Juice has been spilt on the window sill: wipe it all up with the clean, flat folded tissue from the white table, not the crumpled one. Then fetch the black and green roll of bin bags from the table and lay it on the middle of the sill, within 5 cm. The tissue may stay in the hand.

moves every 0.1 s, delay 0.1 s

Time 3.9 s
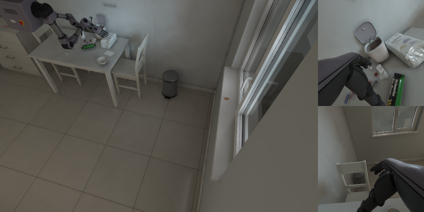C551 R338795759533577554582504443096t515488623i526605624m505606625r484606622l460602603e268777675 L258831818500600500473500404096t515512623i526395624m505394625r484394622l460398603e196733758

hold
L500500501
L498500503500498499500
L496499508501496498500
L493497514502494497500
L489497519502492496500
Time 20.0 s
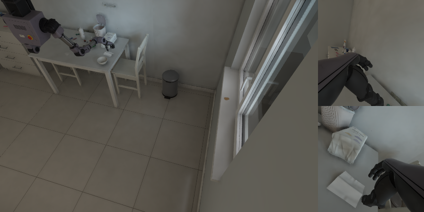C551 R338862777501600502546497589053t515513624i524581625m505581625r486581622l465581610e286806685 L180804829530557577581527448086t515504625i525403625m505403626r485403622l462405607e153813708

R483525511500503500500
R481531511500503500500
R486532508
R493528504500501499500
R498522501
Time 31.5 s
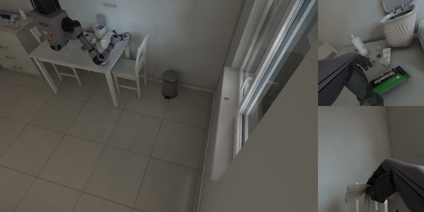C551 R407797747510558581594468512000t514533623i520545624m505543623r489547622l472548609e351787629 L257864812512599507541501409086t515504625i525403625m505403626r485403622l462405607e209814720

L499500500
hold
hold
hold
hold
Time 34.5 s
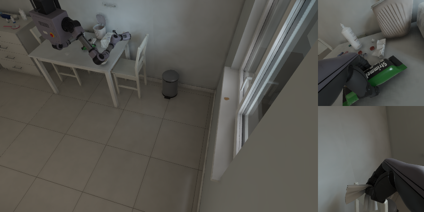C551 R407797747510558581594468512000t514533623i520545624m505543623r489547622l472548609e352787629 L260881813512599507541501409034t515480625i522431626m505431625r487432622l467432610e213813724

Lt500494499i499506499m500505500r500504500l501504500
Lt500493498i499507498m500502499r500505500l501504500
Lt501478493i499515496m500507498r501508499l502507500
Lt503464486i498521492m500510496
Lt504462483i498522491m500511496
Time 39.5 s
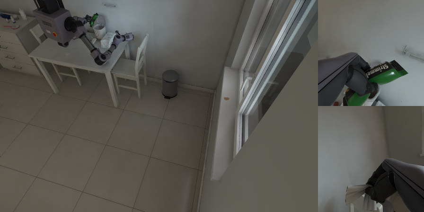C551 R418798744513558580594468508000t514533623i520545624m505543623r489547622l472548609e356787628 L293801841564556554556515418014t516471625i521442626m505442625r489447622l471447609e226812736

B528476473
B532474469
B535471467
B538468464
B540465461
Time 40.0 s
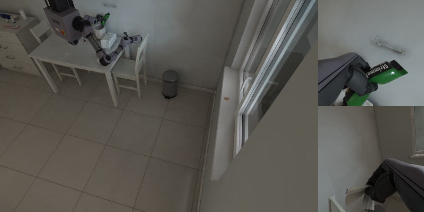C551 R443798732522558578595468497000t515533623i520544624m505543623r489547622l472548609e369787625 L330801843569556546546515413014t516471625i521442626m505442625r489447622l471447609e251812745

B542463459
B546460456
B547459454
B550457451
B551456451
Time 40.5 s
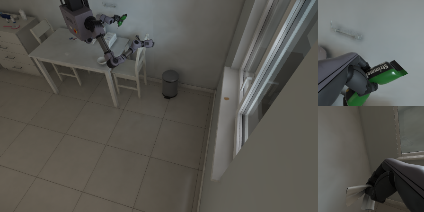C551 R479797710535558574593468481000t515532623i520544623m505542623r489547622l472548609e387787617 L385801837576556534531515406014t516471625i521442626m505442625r489447622l471447609e290812754

B553453449
Rm500495497 B554452448
Rt504537483 B555452447
B556451445
B557450444
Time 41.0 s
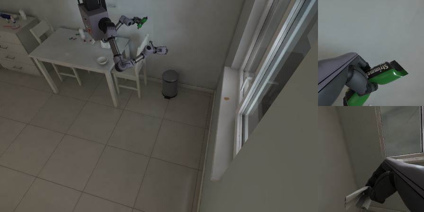C551 R515798677548558566588469464000t516530624i520542623m505539621r489547622l472548609e407787603 L449801820581556519513515402014t516471625i521442626m505442625r489447622l471447609e338812756

B556451445
B556451446
B557450445
Rt503539482 B556450446
B555451447
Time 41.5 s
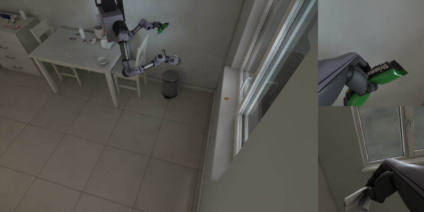C551 R546798635560558555579468447000t516529624i520541622m505538620r489547622l472548609e426787584 L511801788583556502492515401014t516471625i521442626m505442625r489447622l471447609e390812749

B554452447
B552455449
B551456451
B548458454
B546460456
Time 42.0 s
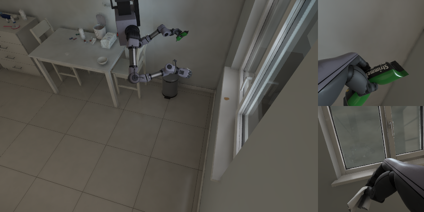C551 R568797588570558542567468433000t516530624i520542622m505538620r489547622l472548609e439787563 L563801746582555486473515405014t516471625i521442626m505442625r489447622l471447609e436812732

B543462457
B542464459
B539467463
B536470466
B533472467
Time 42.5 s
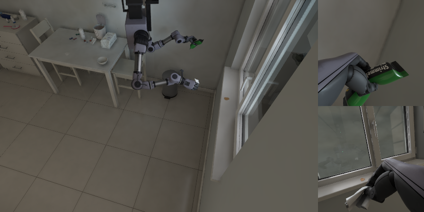C551 R578797551575558530556468423000t516530624i520542622m505538620r489547622l472548609e447787545 L596801708579556474459515410014t516471625i521442626m505442625r489447622l471447609e470812712

B530475471
B526478475
B523481478
B520484482
B517487485
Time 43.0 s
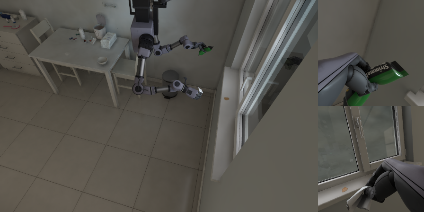C551 R581797525578558522547468418000t516530624i520542623m505539621r489547622l472548609e450787532 L615801680576556466450515414014t516471625i521443626m505442625r489447622l471447609e491812696

B512490489
B508493492
hold
hold
hold
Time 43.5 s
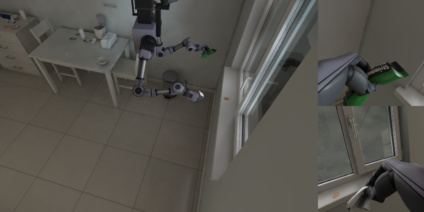C551 R581797517579558520545468417000t516530624i520542623m505539621r489547622l472548609e451787527 L620801671575556463448515416014t516471625i521443626m505442625r489447622l471447609e498812689

hold
hold
hold
hold
hold
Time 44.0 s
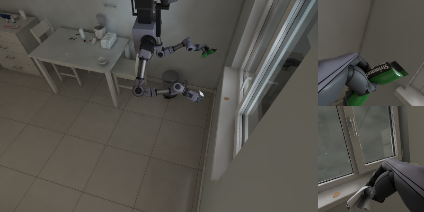C551 R581797518579558520545468417000t516530624i520542623m505539621r489547622l472548609e451787527 L620801671575556463448515416014t516471625i521443626m505442625r489447622l471447609e498812689

hold
hold
hold
hold
hold
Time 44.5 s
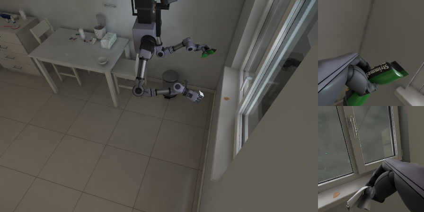C551 R581797518579558520545468417000t516530624i520542623m505539621r489547622l472548609e451787527 L620801671575556463448515416014t516471625i521443626m505442625r489447622l471447609e498812689

hold
hold
hold
hold
hold
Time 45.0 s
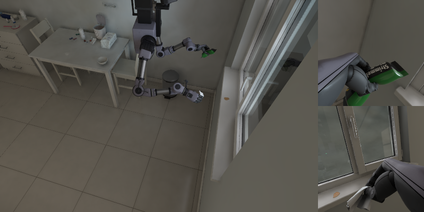C551 R581797518579558520545468417000t516530624i520542623m505539621r489547622l472548609e451787527 L620801671575556463448515416014t516471625i521443626m505442625r489447622l471447609e498812689

hold
hold
hold
hold
hold
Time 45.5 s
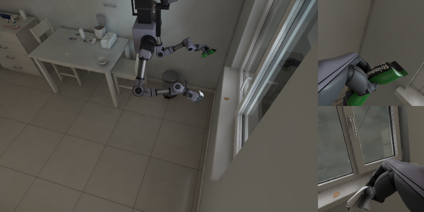C551 R581797518579558520545468417000t516530624i520542623m505539621r489547622l472548609e451787527 L620801671575556463448515416014t516471625i521443626m505442625r489447622l471447609e498812689

hold
hold
hold
hold
hold
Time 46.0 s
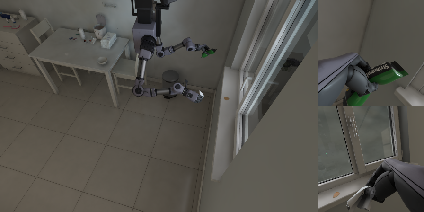C551 R581797518579558520545468417000t516530624i520542623m505539621r489547622l472548609e451787527 L620801671575556463448515416014t516471625i521443626m505442625r489447622l471447609e498812689

hold
hold
hold
hold
hold
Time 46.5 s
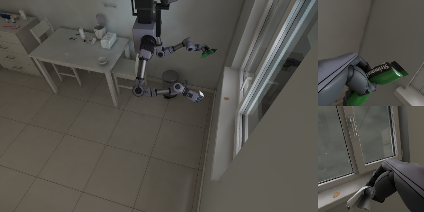C551 R581797518579558520545468417000t516530624i520542623m505539621r489547622l472548609e451787527 L620801671575556463448515416014t516471625i521443626m505442625r489447622l471447609e498812689

hold
hold
R514503500496498505500
R528506501493496511500
R537507505492495514500
